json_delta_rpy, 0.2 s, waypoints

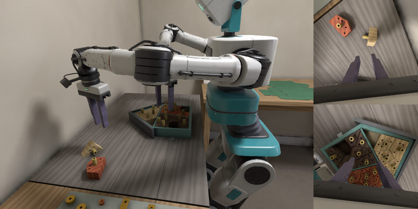R 342 1 109, 0 1 -100, 77 -64 0, 72. L 568 230 126, -3 -7 -100, 91 -42 1, 36. Base. Camera 235 804 452, 17 -91 -38, -99 -16 -4

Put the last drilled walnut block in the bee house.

{"right": {"position": {"x": 4.8, "y": -90.4, "z": 0.0}, "rotation": {"roll": -0.7, "pitch": 0.0, "yaw": 8.8}}, "left": {"position": {"x": 2.5, "y": 15.6, "z": -10.0}, "rotation": {"roll": -16.8, "pitch": 7.3, "yaw": 26.7}}, "base": {"forward": -0.1, "left": 0.1, "turn_left": 0.0}}
